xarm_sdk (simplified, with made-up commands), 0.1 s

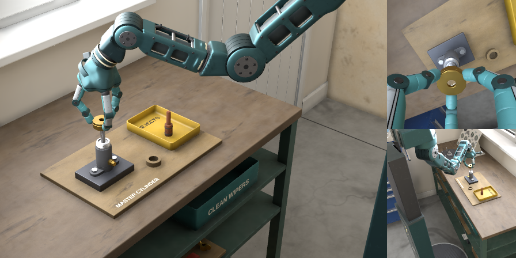R 568 267 174, 0 0 -100, -94 -34 0, 38, tips 0 -27 152, 24 14 152, -25 14 152. Base. Camera -173 1355 979, 35 -77 -54, -90 -43 2
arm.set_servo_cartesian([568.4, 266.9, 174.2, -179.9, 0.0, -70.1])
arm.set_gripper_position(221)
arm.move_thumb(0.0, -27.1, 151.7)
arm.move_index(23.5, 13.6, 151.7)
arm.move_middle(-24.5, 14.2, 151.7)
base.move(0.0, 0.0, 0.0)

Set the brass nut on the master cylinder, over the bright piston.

arm.set_servo_cartesian([568.5, 267.0, 172.5, -179.9, 0.0, -70.1])
arm.set_gripper_position(135)
arm.move_thumb(0.0, -12.5, 145.8)
arm.move_index(4.5, 3.6, 142.7)
arm.move_middle(-4.6, 4.2, 142.7)
